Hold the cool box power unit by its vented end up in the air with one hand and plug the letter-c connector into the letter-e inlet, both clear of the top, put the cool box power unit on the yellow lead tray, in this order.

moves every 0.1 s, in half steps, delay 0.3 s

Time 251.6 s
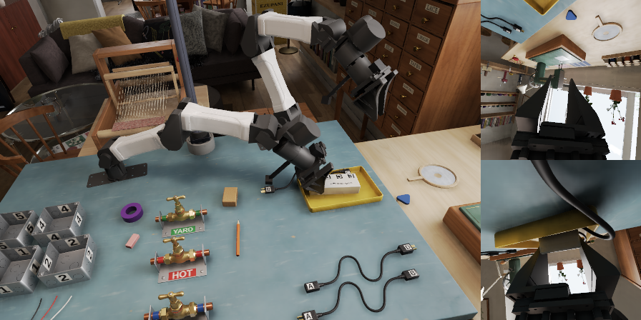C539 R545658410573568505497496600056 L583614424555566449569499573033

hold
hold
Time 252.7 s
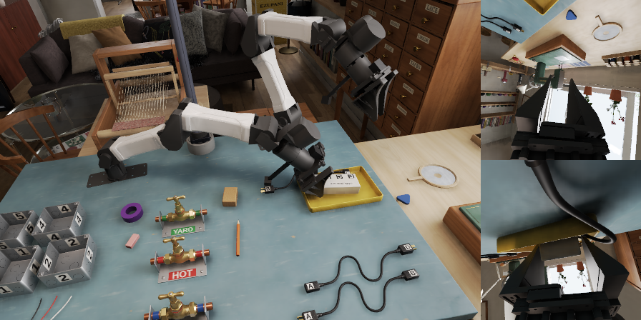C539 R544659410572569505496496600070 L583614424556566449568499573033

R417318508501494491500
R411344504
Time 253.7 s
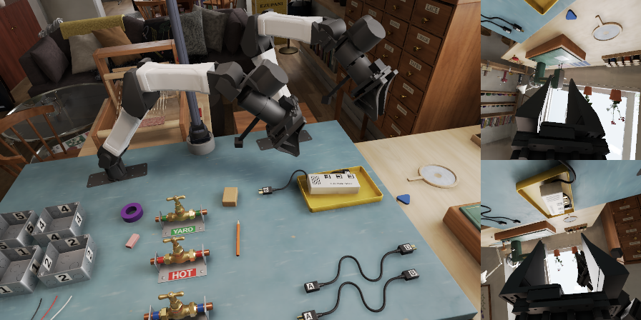C539 R525622410574567507495496600070 L583614424556566449568499573033

hold
hold
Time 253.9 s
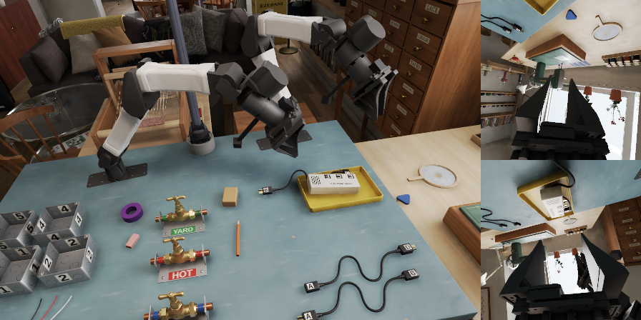C539 R524623410573568507495496600070 L583614424556566449568499573033

hold
hold
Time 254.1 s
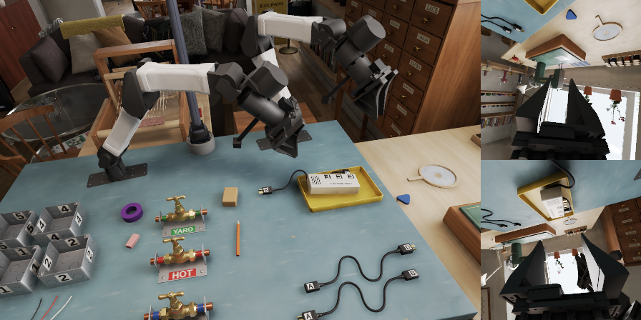C539 R524623410573568507495495600070 L583614424556566449568499573033

hold
hold
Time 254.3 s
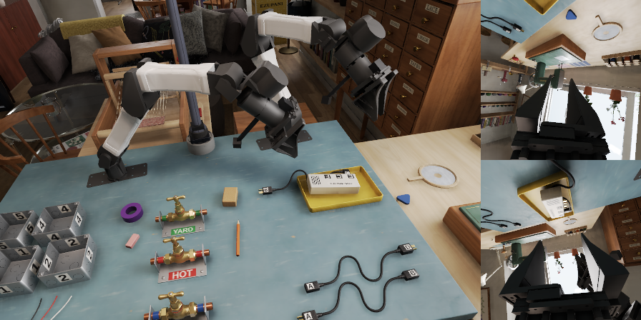C539 R524623410573568507495495600070 L583614424556566449568499573033

hold
hold
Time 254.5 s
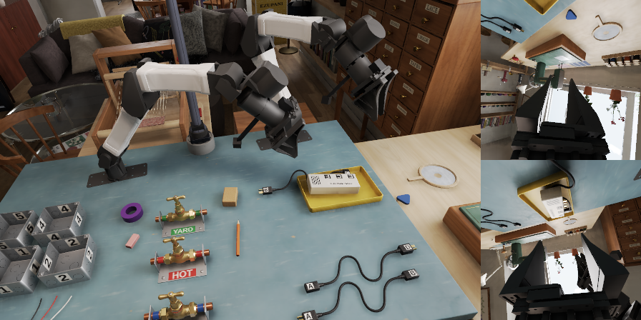C539 R524623410573568507495495600070 L583614424556566449568499573033

L516482496494494496500
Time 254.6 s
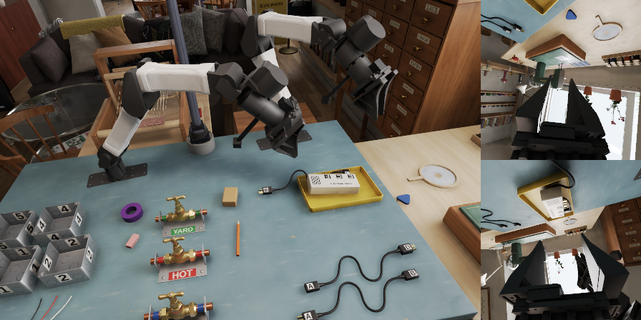C539 R524623410573568507495495600070 L583614424556566449568499573033

hold
hold
hold
hold
hold
hold
L515482494
done
